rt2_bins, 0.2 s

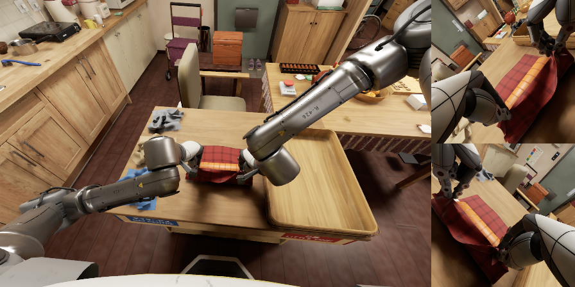R 458 -79 84, -1 0 -100, 96 28 -1, 0, tips 19 53 132, 24 67 134, 7 61 135, -11 60 132. L 470 101 83, -1 0 -100, -92 38 1, 0, tips 18 -46 135, 17 -60 137, 7 -48 67, -11 -47 60. Base. Camera 131 6 641, 63 4 -77, 7 -100 0

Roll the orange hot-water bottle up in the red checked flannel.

0 137 128 128 128 127 127 255 128 128 128 128 128 128 128 128 128 128 128 128 138 128 128 128 128 129 255 128 128 128 128 128 128 128 128 128 128 128 128 128 128 128
